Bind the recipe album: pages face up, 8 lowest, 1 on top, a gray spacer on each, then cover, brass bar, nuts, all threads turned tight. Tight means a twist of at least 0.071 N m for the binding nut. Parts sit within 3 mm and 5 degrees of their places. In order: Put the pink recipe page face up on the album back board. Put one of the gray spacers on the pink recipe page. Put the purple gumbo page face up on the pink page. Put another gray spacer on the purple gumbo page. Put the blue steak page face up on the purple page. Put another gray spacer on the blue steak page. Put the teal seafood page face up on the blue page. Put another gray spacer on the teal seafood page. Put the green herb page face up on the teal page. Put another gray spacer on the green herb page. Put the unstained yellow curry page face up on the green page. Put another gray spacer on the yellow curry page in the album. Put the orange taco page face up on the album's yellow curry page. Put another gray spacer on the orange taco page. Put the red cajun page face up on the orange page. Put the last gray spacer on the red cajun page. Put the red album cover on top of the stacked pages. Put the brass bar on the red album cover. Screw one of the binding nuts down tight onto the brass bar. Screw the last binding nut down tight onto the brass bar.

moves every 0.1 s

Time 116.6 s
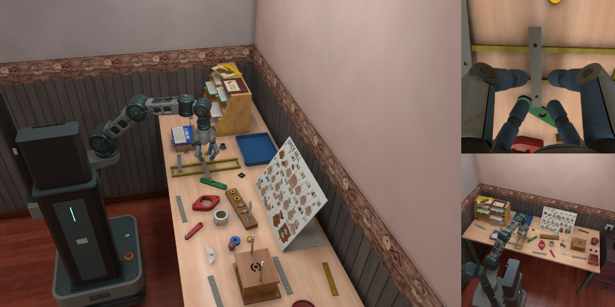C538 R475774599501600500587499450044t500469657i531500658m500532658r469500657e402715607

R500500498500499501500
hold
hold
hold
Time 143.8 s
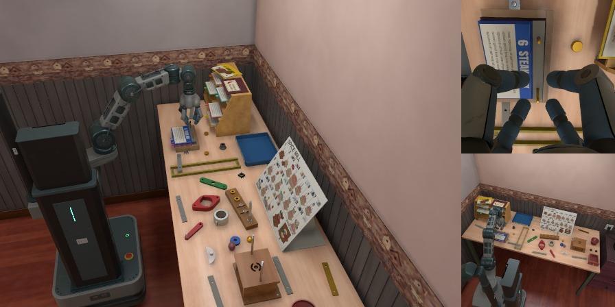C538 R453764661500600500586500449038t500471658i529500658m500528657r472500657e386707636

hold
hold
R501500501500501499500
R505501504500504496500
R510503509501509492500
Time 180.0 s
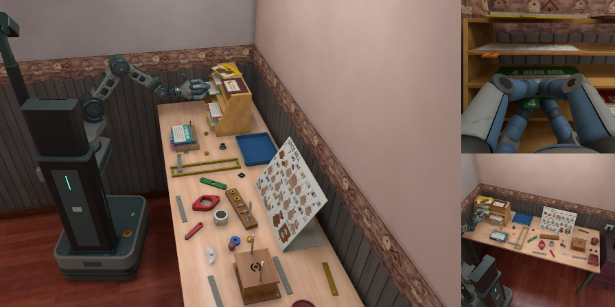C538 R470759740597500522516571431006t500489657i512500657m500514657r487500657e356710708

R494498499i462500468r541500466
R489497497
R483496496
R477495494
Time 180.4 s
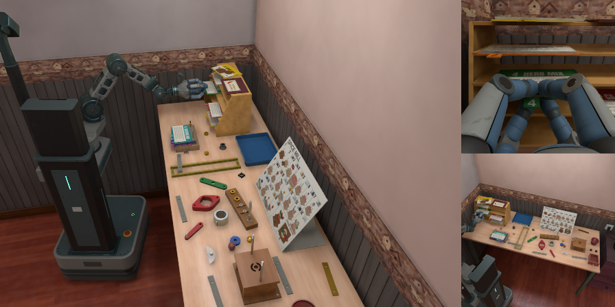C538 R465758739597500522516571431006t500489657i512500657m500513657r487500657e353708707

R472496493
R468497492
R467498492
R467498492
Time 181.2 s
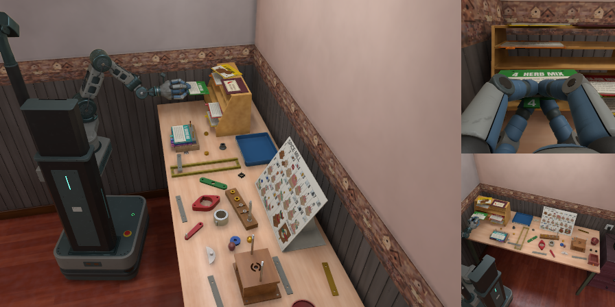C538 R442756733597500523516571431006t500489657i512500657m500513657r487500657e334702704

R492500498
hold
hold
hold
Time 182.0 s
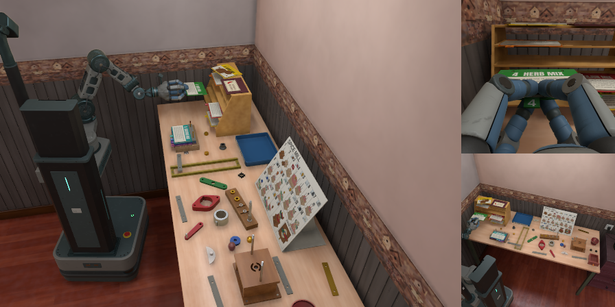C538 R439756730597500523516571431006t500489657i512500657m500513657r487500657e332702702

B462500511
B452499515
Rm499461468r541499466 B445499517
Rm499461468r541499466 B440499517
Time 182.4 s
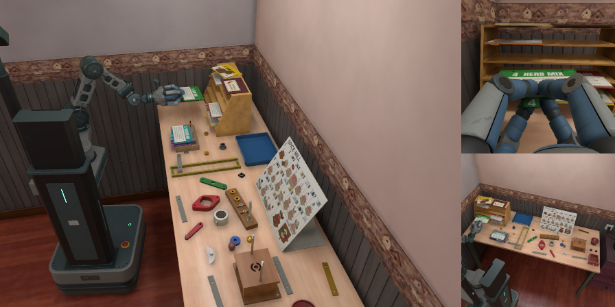C538 R435756713596500527519571432006t500489657i512500657m500513657r487500657e330702683

Rm499460468r541499466 B439499516
Rm499460468r541499466 B441499517
Rm499460468r541499466 B447499515
Rm499460468r541499466 B455499512
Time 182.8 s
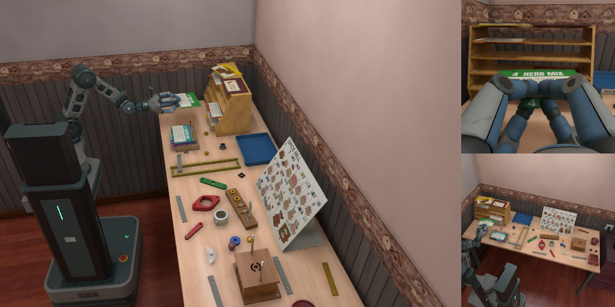C538 R431756694595500532523571433006t500489657i512500657m500513657r487500657e328702658

Ri462499467m499460467r541499466 B466500509
Ri462499467m499460468r541499466 B479500505
Ri462499467m499460468r541499466 B491500503
Rt499528481i462499467m498460468r541499466
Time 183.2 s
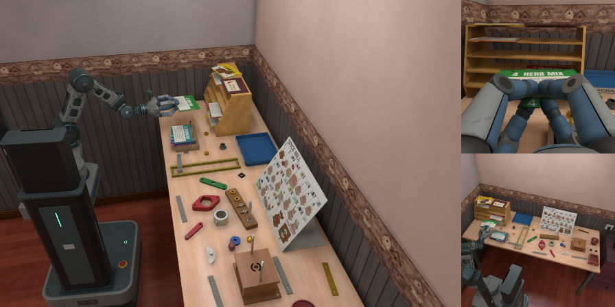C538 R431756688594500534524571434006t500489657i512500657m500513657r487500657e328702647

Rt499528481i462499467m498460468r541499466
Rt499528481i462499467m498460467r541499465
Rt499528481i462499467m498460467r541499465
Rt499528481i462499467m498460468r541499466
Rt499528481i462499467m498460467r541499466
Rt499528481i462499467m498460467r541499466
Rt499528481i462499467m498460467r541499466
Rt499528481i462499467m498460467r541499466
Rt499528481i462499467m498460467r541499466
R500500499t499528481i462499467m498460467r541499466
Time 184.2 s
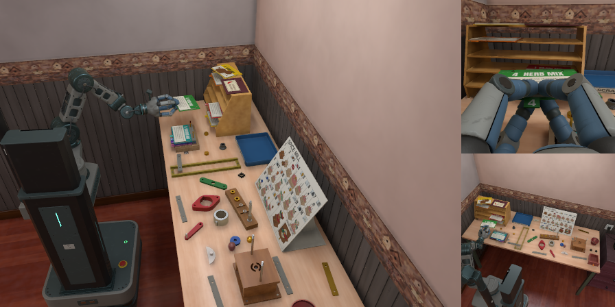C538 R431756688594500534524571434006t500489657i512500657m500513657r487500657e328702648

R499502495500501501500i462499467m498460468r541499466
R497505488499501502500t499528482i462499467m498460468r541499466
R494508481499502503500t499528482i462499467m498460468r541499466e490500489
R492510473498503504500t499528482i462499467m498460468r541499466e486500485
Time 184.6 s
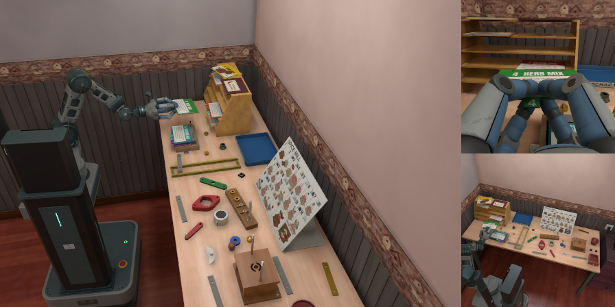C538 R429759682595503531520571432006t500489657i512500657m500513657r487500657e326701645

R488512468498503504500t499528481i462499467m498460467r541499466e486498483
R488513464498504505500t499528481i462499467m498460467r541499466e486496479
R487514462498504506500t499528481i462499467m498460467r541499466e484498479
R485512462498504505500t499528481i462499467m498460467r541499466e483496478
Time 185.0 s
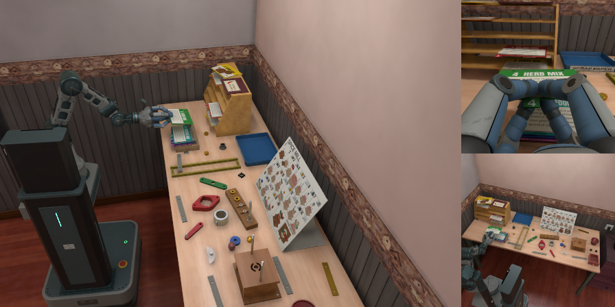C538 R423764667596511526511570430006t500489657i512500657m500513657r487500657e320701637

R485511464499503505500i462499467m498460468r541499466e484497478
R487509469499502504500i462499467m498460468r541499466e487497480
R489507476499502503500i462499467m498460468r541499466e489498485
R493504484i462499467m498460468r541499466
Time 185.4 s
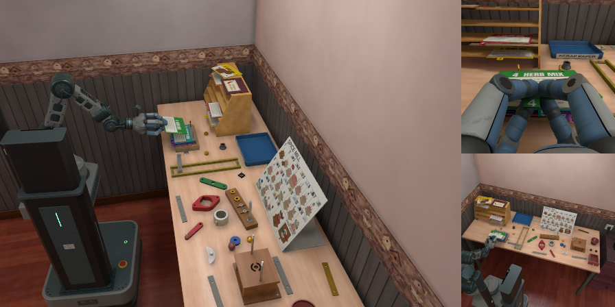C538 R418768655596516523506570428006t500489657i512500657m500513657r487500657e314699629

R496502491500501501500t499528482i462499467m498460468r541499466
Rt499527482i462499467m498460468r541499466
Rt499528482i462499467m498461468r541499466
Rt499528482i462499467m498461468r541499466
Rt499528482i462499467m498461468r541499466
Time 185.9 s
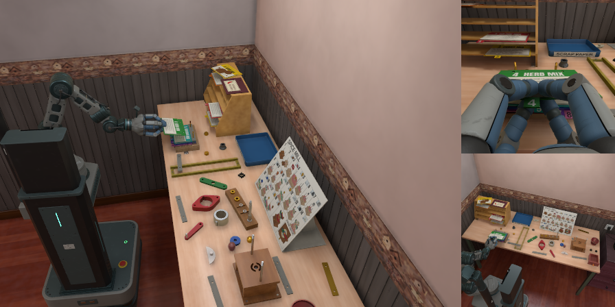C538 R417768654596517523505570428006t500489657i512500657m500513657r487500657e313699628

R501500500t499527481i462499467m498461468r541499466
R503501501501501499500t499527481i462499467m498461468r541499466
R505503504501501496500t499527481i462498467m498461468r541498466
R509505507502501494500t499527482i462498467m498461468r541498466
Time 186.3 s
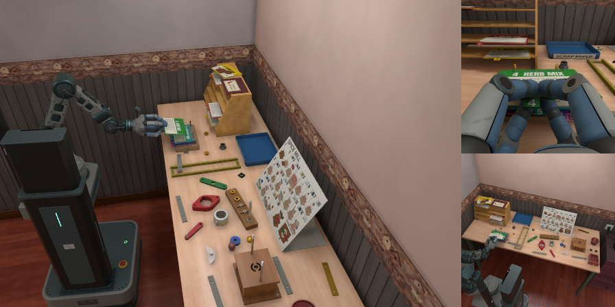C538 R418769655597513522507570429006t500489657i512500657m500513657r487500657e315700630

R514506509502501492500t499527482i462498467m498461468r541498466
R517505509502501493500t499527482i462498467m498461468r541498466
R518505509502501495500t499527482i462498467m497461468r541498466
R516503505t499527482i462498467m497461468r541498466
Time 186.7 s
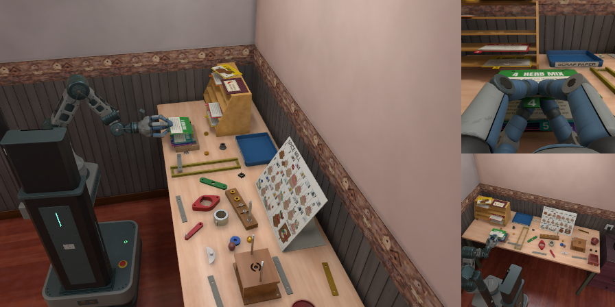C538 R426771658598504521512572431006t500489657i512500657m500513657r487500657e326706638

R513504503t499527482i462498467m497461468r541498466
R507504501t499527482i462498467m497461468r541498466
R502506501t499527482i462498467m497461468r541498466
R500506500t499527482i462498467m497461468r541498466
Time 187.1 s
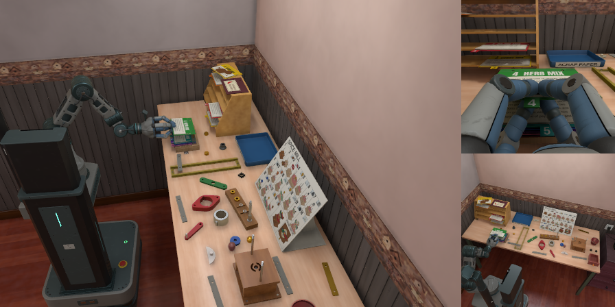C538 R428773659598504521512572431006t500489657i512500657m500513657r487500657e330708640

R500506500t499527482i462498467m497461468r541498466
R500504500t499527482i462498467m497461468r541498466
R500503500t499527482i462498467m497461468r541498466
R500502500t499527482i462498467m497461468r541498466
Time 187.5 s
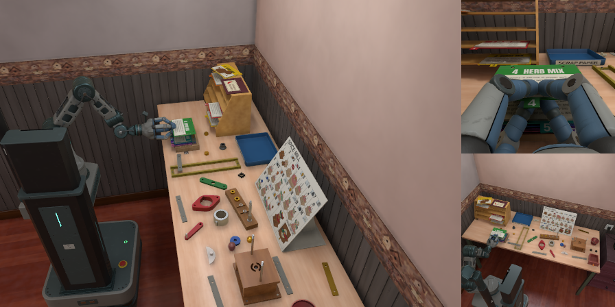C538 R428775659598504520512572431006t500489657i512500657m500513657r487500657e331710641

Rt499527482i462498467m497461468r541498466
Rt499527482i462498467m497461468r541498466
Rt499527482i462498467m497461468r541498466
Rt499527482i462498467m497461468r541498466
Rt499527482i462498467m497461468r541498466
Rt499527482i462498467m497461468r541498466
R501500500t499527482i462498467m497461468r541498466
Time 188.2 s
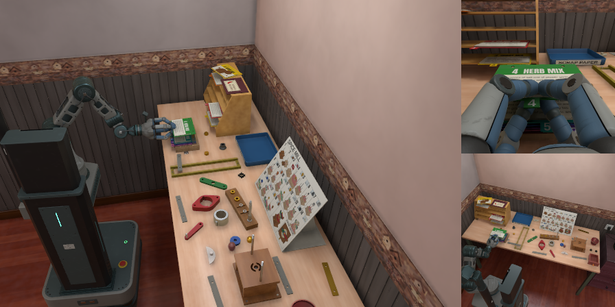C538 R428775659598504520512572431006t500489657i512500657m500513657r487500657e331710641

R500501500t499527482i462498467m497461468r541498466
Rt499527482i462498467m497461468r541498466
R499501501t499527482i462498467m497461468r542498466
R499501500t499527482i462498467m497461468r542498466
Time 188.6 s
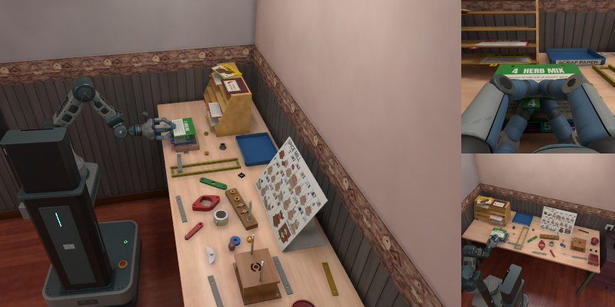C538 R428775659598504521512571431006t500489657i512500657m500513657r487500657e331711641

Rt499527482i462498467m497461468r542498466
R500501499t499527482i462498467m497461468r541498465
R501500499t499527482i462498467m497461468r542498465
R501500499t499527482i462498467m497461468r542498465
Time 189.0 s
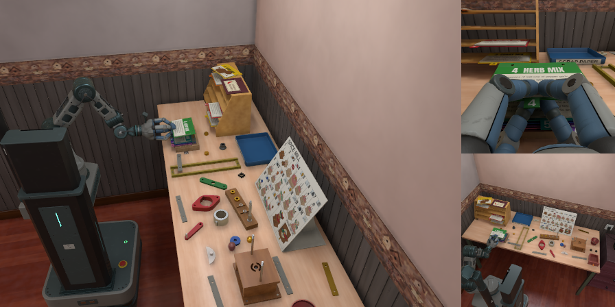C538 R428776659598504520512572431006t500489657i512500657m500513657r487500657e332711641

Rt499527482i462498467m497461468r542498465
R501500500t499527482i462498467m497461468r542498465
R501500501t499527482i462498467m497461468r542498465
Rt499527482i462498467m497461468r542498465
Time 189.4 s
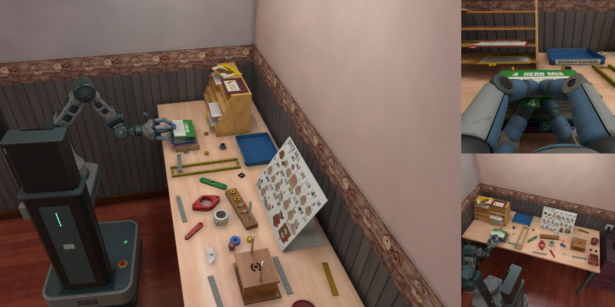C538 R429776658598504520511572431006t500489657i512500657m500513657r487500657e332711641

R499500501t499527482i462498467m497461468r542498465
Rt499527482i462498467m497461468r542498465
Rt499527482i462498467m497461468r542498465
Rt499527482i462498467m497461468r542498465
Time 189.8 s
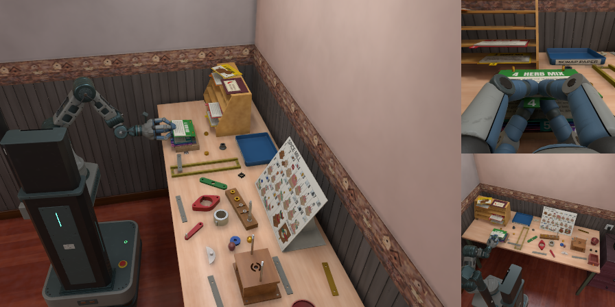C538 R428776659598504520512572431006t500489657i512500657m500513657r487500657e332711641

Rt499527482i462498467m497461468r542498465
Rt499527482i462498467m497461468r542498465
Rt499523485i466498473m497465474r537498472
R501501499499500502500t500510495i484499491m498484491r517499491
R501501499498499504500t500499500i501500500m500501500r499500500
R502501499498499507500t500497500i503500500m500503500r497500500
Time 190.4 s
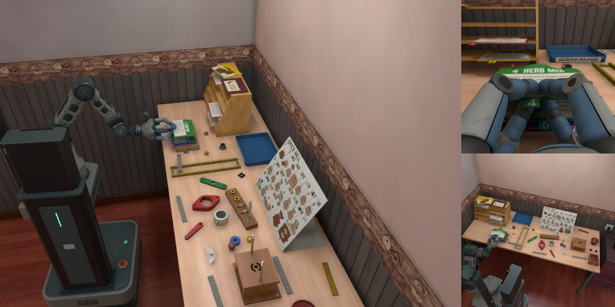C538 R429776658597508521509571430009t500487658i513500657m500515657r485500658e332708640

R503500500497499509500t500496499i504500499m500504499r496500499
R503500501497498509500t500489499i511500499m500511499r490500499
R502500501498498507500t500487500i512500500m500512500r489500499
R501500501499499504500t500491501m500509501r492500500
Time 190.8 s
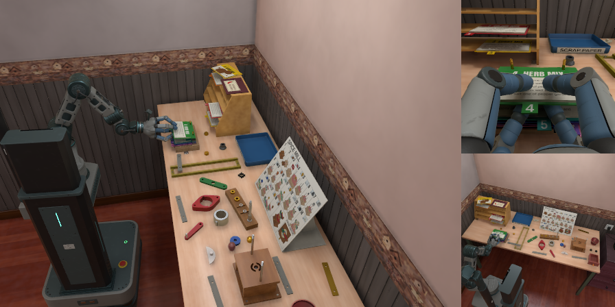C538 R430776658596519522503569428031t500476657i523500656m500525657r476500657e329703635

Rt500498501i503500501m500501501r498500501
R498500500r501500501
R496501499t500502500m500497500r502500500
R492501498i499500500
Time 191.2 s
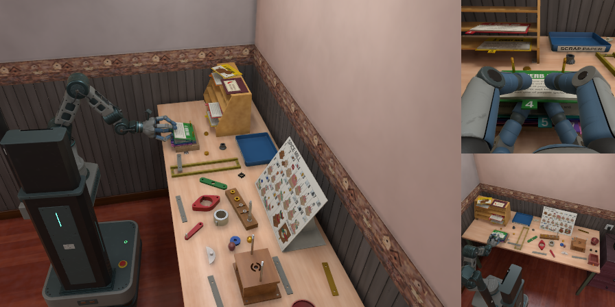C538 R428777658595520522502569428030t500476658i525500657m500525657r475500658e328703635

R490502497
R489503497
R490504497
R490505498
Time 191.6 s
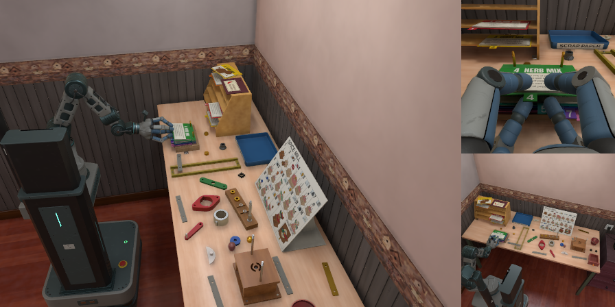C538 R424778657595520522502569428029t500476658i525500657m500524657r476500657e327702634

R491506498
R493505499
R495504498
R496498499e492501496
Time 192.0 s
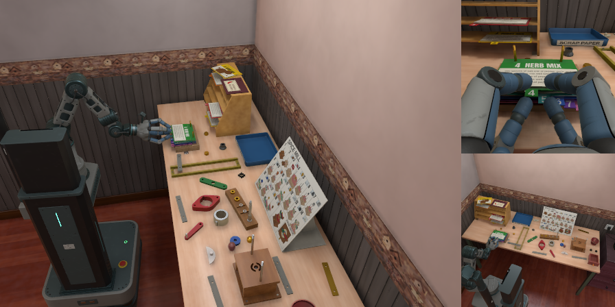C538 R421780656595520522502569428029t500476658i525500657m500524657r476500657e327703635

R496491499
R494484498
R494481498
R495481498
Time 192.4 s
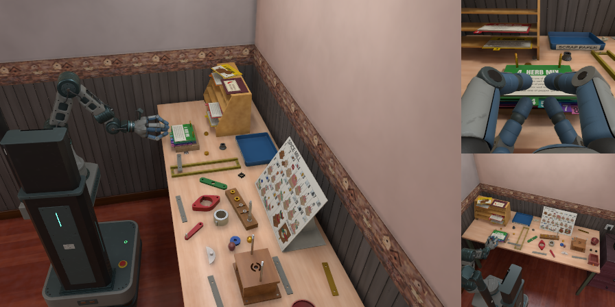C538 R419773656595520522503569428029t500476658i525500657m500524657r476500657e319700632

R496485499
R498492499
hold
hold
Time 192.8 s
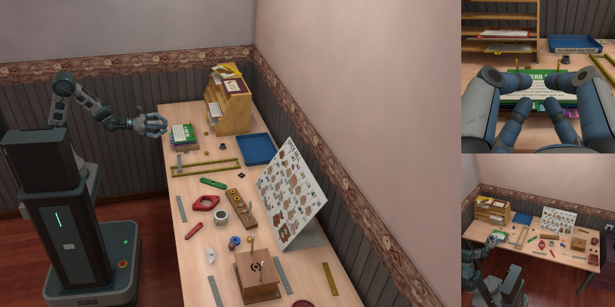C538 R418770656595520522502569428029t500476658i525500657m500524657r476500657e315698631

R499495500t500496500i503500500m500504500r497500500
R498489500t500493500i507500500m500508500r493500500
R497482499t500493500m500507500
R496479499
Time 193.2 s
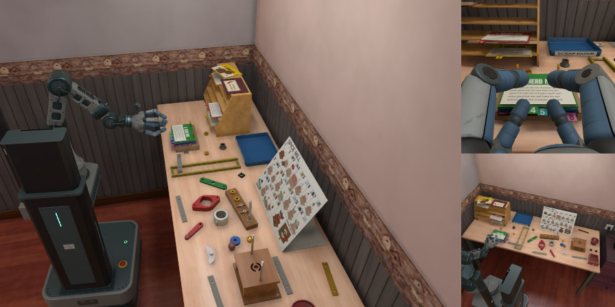C538 R417765656595520522502569428042t500469658i530500657m500530657r470500657e311697629

R496477499
R496478499
R497482499
R497487499
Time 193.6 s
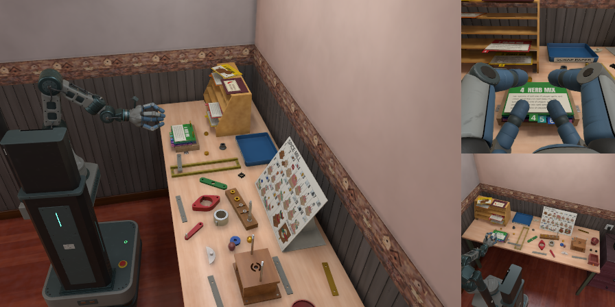C538 R415756655595520522503569428044t500468658i531500657m500531657r469500657e302694627

R499493499
hold
hold
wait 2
R501500500499500500500
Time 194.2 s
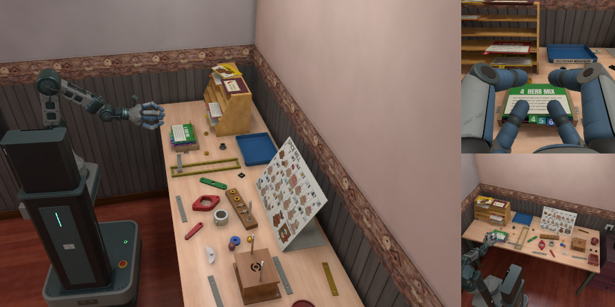C538 R415755655595520522503569428044t500468658i531500657m500531657r469500657e301694626

R505501499497500501500
R511503497495501502500
R518505495492502503500
R524507493489502504500
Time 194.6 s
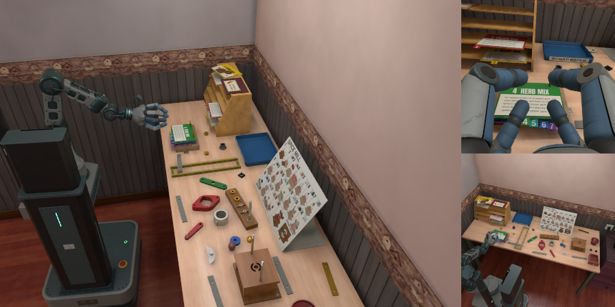C538 R421757653595525519499562421044t500468658i531500657m500531657r469500657e304694627

R529507490486501505500
R533509487483501506500
R536510483481501508500
R539511479479500509500
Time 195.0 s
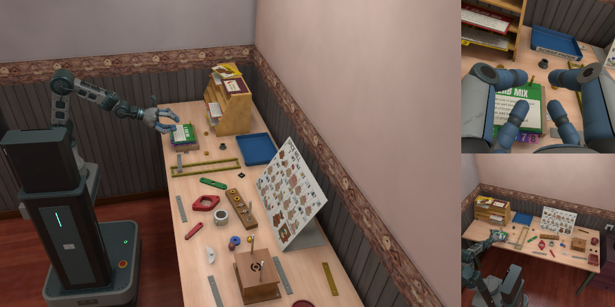C538 R435761647592538509493539408044t500468658i531500657m500531657r469500657e314696630

R542511474478499511500e538502507
R543511469478498513500e542502505
R543510463477496514500e545502502
R541510458477494516500e548503496
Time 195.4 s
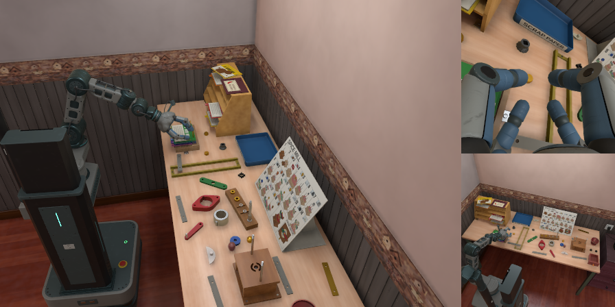C538 R453766632582557497493505400044t500468658i531500657m500531657r469500657e332697632

R539509453478492518500
R536508448479490519500
R530506443481489519500
R526505440483487520500e551505476
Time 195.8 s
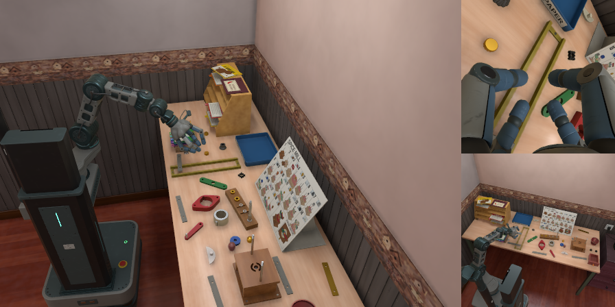C538 R466770609565575488510476403044t500468658i531500657m500531657r469500657e352700626

R520504438484485521500e549504472
R514502435487484521500e546506467
R507499436490483521500e542508464
R502497436492483520500e538508462
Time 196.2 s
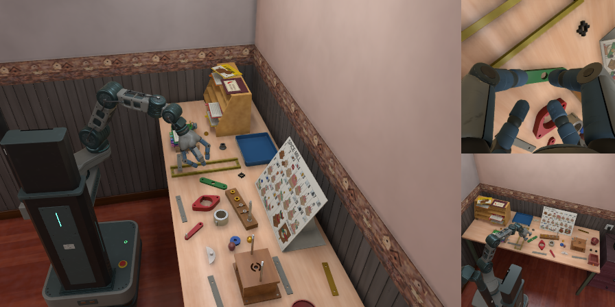C538 R470771582542590486542467415044t500468658i531500657m500531657r469500657e372702613

R496496438494483519500e534507460
R491495440496482518500e529507459
R487493443498483516500e525507459
R485492448500484515500e521506459
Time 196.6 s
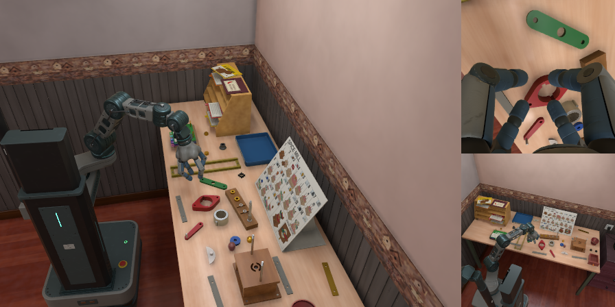C538 R465768557522597490568477431044t500468658i531500657m500531657r469500657e384705596

R483492454502485513500
R482493458503486512500
R481492464503487510500
R483493470503489508500
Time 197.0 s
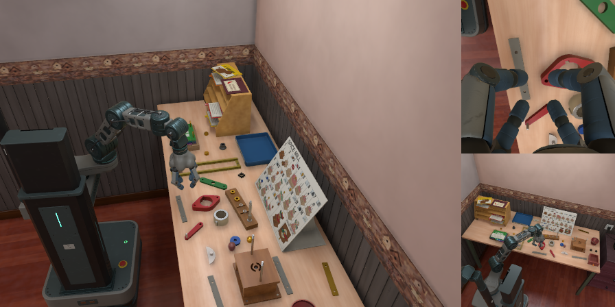C538 R457765540507600496584492446044t500468658i531500657m500531657r469500657e390708580

R485494476502492507500
R487495481502494505500
R491496487502495504500
R494497492
